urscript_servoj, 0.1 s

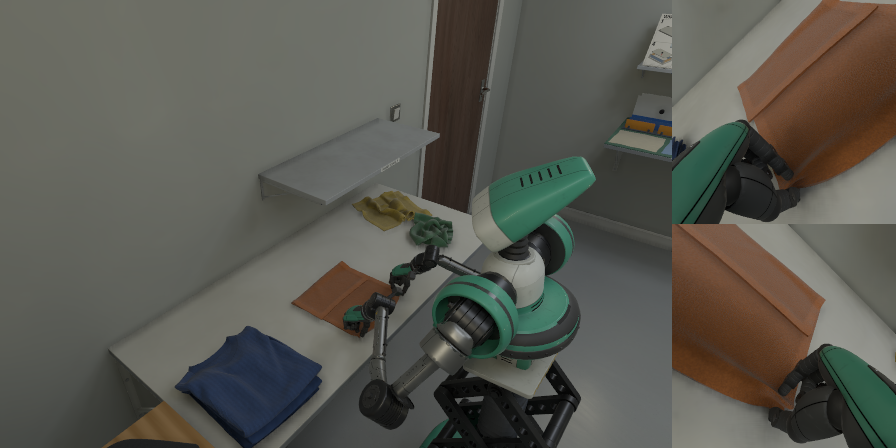R joints 8 18 -20 121 4 -81 23, 454 -143 16, 0 -1 -100, 100 6 0, 4, tips 16 36 125, 15 66 125, 6 43 74, -10 40 66, -21 39 60. L joints 30 43 -50 122 16 -77 55, 445 115 17, 0 -1 -100, -100 7 0, 2, tips 14 -32 125, 16 -55 126, 6 -44 74, -10 -40 66, -21 -40 60. Torso joints 261. Base. Camera -262 1045 1170, 55 -64 -53, -77 -64 -2
servoj([0.1310, 0.3229, -0.3479, 2.1108, 0.0711, -1.4111, 0.4001]) # right
rq_move(245) # right
set_thumb([0.016, 0.036, 0.125]) # right
set_index([0.015, 0.066, 0.125]) # right
set_middle([0.006, 0.043, 0.074]) # right
set_ring([-0.010, 0.040, 0.066]) # right
set_little([-0.021, 0.039, 0.060]) # right
servoj([0.5149, 0.7463, -0.8646, 2.1232, 0.2833, -1.3490, 0.9522]) # left
rq_move(250) # left
set_thumb([0.014, -0.032, 0.125]) # left
set_index([0.016, -0.055, 0.126]) # left
set_middle([0.006, -0.044, 0.074]) # left
set_ring([-0.010, -0.040, 0.066]) # left
set_little([-0.021, -0.040, 0.060]) # left
set_torso([0.261])
set_base([0.000, 0.000, 0.0000])

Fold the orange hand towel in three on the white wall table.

servoj([0.1367, 0.3203, -0.3490, 2.0951, 0.0746, -1.4107, 0.3978]) # right
rq_move(255) # right
set_thumb([0.016, 0.041, 0.124]) # right
set_index([0.015, 0.063, 0.125]) # right
set_middle([0.006, 0.044, 0.074]) # right
servoj([0.5177, 0.7406, -0.8668, 2.1112, 0.2875, -1.3476, 0.9473]) # left
rq_move(255) # left
set_thumb([0.015, -0.039, 0.125]) # left
set_index([0.016, -0.053, 0.125]) # left
set_base([0.000, 0.000, -0.0001])
